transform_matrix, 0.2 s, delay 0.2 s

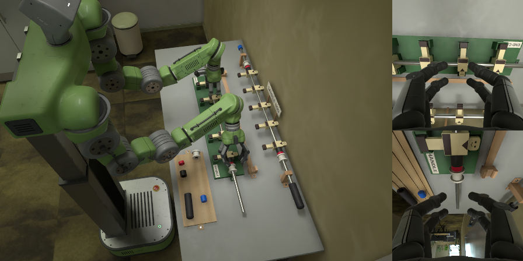R 540 -134 134, 1 -50 -87, 100 2 1, 41, tips 19 -28 147, 18 28 146, -18 28 146, -18 -28 147. L 525 274 135, -1 0 -100, -1 100 0, 38, tips 19 27 146, 18 -27 147, -18 -27 147, -18 27 147. Base. Camera 297 -705 1231, 8 56 -82, 99 -16 -1
right matrix: -0.013 1.000 0.015 0.540 0.865 0.019 -0.501 -0.134 -0.502 0.006 -0.865 0.134; gripper: 0.041; thumb: 0.019 -0.028 0.147; index: 0.018 0.028 0.146; middle: -0.018 0.028 0.146; ring: -0.018 -0.028 0.147
left matrix: -1.000 -0.013 -0.007 0.525 -0.013 1.000 0.004 0.274 0.007 0.004 -1.000 0.135; gripper: 0.038; thumb: 0.019 0.027 0.146; index: 0.018 -0.027 0.147; middle: -0.018 -0.027 0.147; ring: -0.018 0.027 0.147
base: 0.000 0.000 0.000

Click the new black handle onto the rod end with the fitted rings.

right matrix: -0.014 1.000 0.010 0.540 0.863 0.017 -0.504 -0.134 -0.504 0.002 -0.864 0.135; gripper: 0.040; thumb: 0.019 -0.029 0.147; middle: -0.018 0.027 0.147; ring: -0.018 -0.028 0.146
left matrix: -1.000 -0.014 -0.007 0.525 -0.014 1.000 0.005 0.274 0.007 0.005 -1.000 0.135; thumb: 0.018 0.026 0.147; ring: -0.018 0.027 0.146
